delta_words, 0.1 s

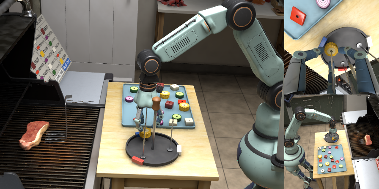R 59 812 1279, 2 100 -4, 44 -4 -90, 44, tips 0 -31 146, 26 14 147, -26 14 146. Base. Camera 1832, 3 47 88, 100 -6 0

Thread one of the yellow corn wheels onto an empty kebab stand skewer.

R right 0 open 6t500497500i504503500m498501500 B500500500
